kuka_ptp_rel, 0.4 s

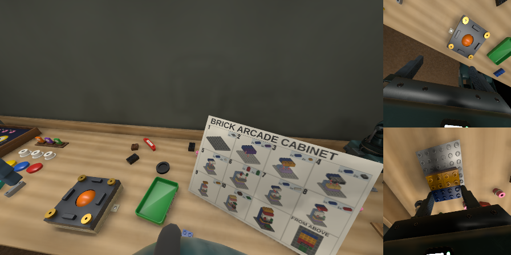R joints 82 87 -97 63 -83 76 -98, 344 -678 895, 0 0 -100, -96 29 0, 62. L joints 149 88 -125 119 105 -110 33, 321 399 1102, 1 -1 -100, 0 -100 1, 110. Torso joints 407. Base. Camera 116 -12 1350, 80 -11 -59, -14 -99 0

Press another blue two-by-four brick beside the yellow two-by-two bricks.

R: PTP_REL {A1 0.01, A2 0.07, A3 0.08, A4 0.02, A5 0.02, A6 -0.05, A7 -0.02}
R: GRIP(77.4)
L: PTP_REL {A1 -0.03, A2 0.02, A3 -0.04, A4 0.06, A5 -0.04, A6 0.06, A7 0.03}
